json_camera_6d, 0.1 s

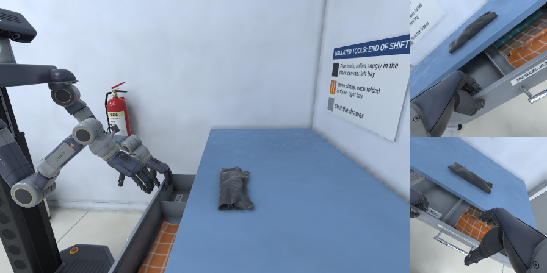R -239 167 753, -1 89 46, 99 6 -9, 95, tips 15 -8 124, 21 101 125, 4 102 125, -13 102 122, -28 101 104. L -196 229 993, 10 96 24, -99 7 13, 11, tips 15 -37 124, 21 -62 126, 4 -63 125, -12 -64 121, -27 -60 109. Base. Camera 1282, -4 -95 -30
{"right": {"position": [-0.239, 0.167, 0.753], "rotation": [0.104, -0.459, 0.883, 0.994, 0.060, -0.086], "gripper": 0.095, "thumb": [0.015, -0.008, 0.124], "index": [0.021, 0.101, 0.125], "middle": [0.004, 0.102, 0.125], "ring": [-0.013, 0.102, 0.122], "little": [-0.028, 0.101, 0.104]}, "left": {"position": [-0.196, 0.229, 0.993], "rotation": [-0.111, 0.254, -0.961, -0.988, 0.072, 0.134], "gripper": 0.011, "thumb": [0.015, -0.037, 0.124], "index": [0.021, -0.062, 0.126], "middle": [0.004, -0.063, 0.125], "ring": [-0.012, -0.064, 0.121], "little": [-0.027, -0.060, 0.109]}, "base": [0.000, 0.000, 0.000]}

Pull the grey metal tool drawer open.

{"right": {"position": [-0.240, 0.167, 0.753], "rotation": [0.104, -0.458, 0.883, 0.994, 0.060, -0.086], "gripper": 0.095, "thumb": [0.015, -0.009, 0.124], "index": [0.021, 0.101, 0.126], "middle": [0.004, 0.102, 0.125], "ring": [-0.013, 0.102, 0.122], "little": [-0.028, 0.100, 0.105]}, "left": {"position": [-0.197, 0.229, 0.993], "rotation": [-0.108, 0.254, -0.961, -0.989, 0.072, 0.130], "gripper": 0.000, "thumb": [0.016, -0.054, 0.118], "index": [0.020, -0.050, 0.122], "middle": [0.004, -0.058, 0.123], "ring": [-0.012, -0.063, 0.121], "little": [-0.028, -0.058, 0.108]}, "base": [-0.006, 0.000, 0.000]}
